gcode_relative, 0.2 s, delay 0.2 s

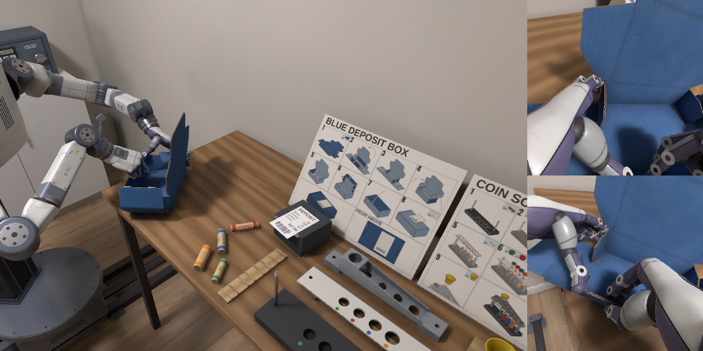R 502 36 829, 0 34 -94, 100 0 0, 0, tips 15 38 123, 24 50 125, 6 52 122, -10 40 59, -21 40 54. L 573 87 831, -2 -79 -61, -98 -9 16, 96, tips 15 36 106, 21 -130 107, 4 -131 108, -13 -131 105, -31 -125 83. Base. Camera 962 -979 1553, -3 81 -58, 100 4 0

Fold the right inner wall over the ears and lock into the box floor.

T1 G91 G1 X-0.6 Y0.0 Z-0.1
T1 M100 (thumb) 0.1 1.2 -1.3
T1 M100 (ring) -0.5 0.8 -1.4
T2 G91 G1 X-0.3 Y-0.3 Z-0.1 A0.1 B0.0 C0.1 S96.0
